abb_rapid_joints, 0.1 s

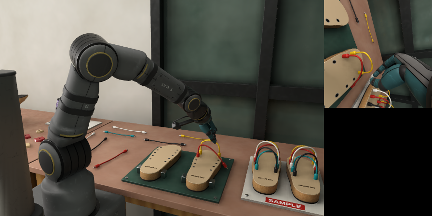R joints 102 19 66 115 -1 11 -61, 444 -297 116, 13 -45 -88, 99 14 7, 0, tips 14 31 103, 14 47 103, 5 37 62. Torso joints 430. Base. Camera -409 -466 454, 89 38 -26, 39 -92 -1
MoveAbsJ [102.4,18.7,66.2,115.0,-0.8,11.0,-60.5], vmax, fine, tool0;
g_MoveTo 0.0;
Set_thumb [13.5,30.8,102.6];
Set_index [14.0,46.8,103.1];
Set_middle [5.4,36.7,61.5];
Set_torso [429.7];
Set_base [0.0,0.0,0.0];

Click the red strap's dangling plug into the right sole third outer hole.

MoveAbsJ [92.0,22.3,54.7,108.2,-2.6,16.4,-54.9], vmax, fine, tool0;
Set_thumb [13.1,27.1,104.3];
Set_index [13.1,51.5,105.2];
Set_middle [5.4,36.6,62.9];
Set_base [0.0,0.2,0.0];
